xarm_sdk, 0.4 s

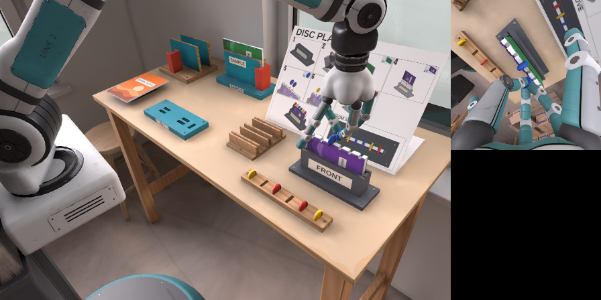R 602 -299 967, 0 0 -100, 7 -100 0, 2, tips 0 -8 146, 94 -31 143, 6 7 146, -6 7 146, -100 -33 140. Camera 70 -624 1395, 44 65 -61, 78 -62 -10
arm.set_servo_cartesian([601.9, -299.3, 967.3, 179.8, -0.2, 3.9])
arm.set_gripper_position(12)
arm.move_thumb(0.0, -8.5, 145.6)
arm.move_index(94.2, -30.8, 142.7)
arm.move_middle(5.8, 7.4, 146.2)
arm.move_ring(-5.8, 7.5, 146.1)
arm.move_little(-100.1, -32.5, 139.9)

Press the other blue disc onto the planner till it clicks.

arm.set_servo_cartesian([610.9, -300.5, 971.4, 179.4, 0.0, 3.9])
arm.set_gripper_position(45)
arm.move_thumb(0.0, 13.2, 129.6)
arm.move_index(88.6, -28.5, 144.9)
arm.move_middle(-6.6, -9.1, 132.1)
arm.move_ring(6.6, -9.1, 132.1)
arm.move_little(-100.0, -32.4, 140.3)
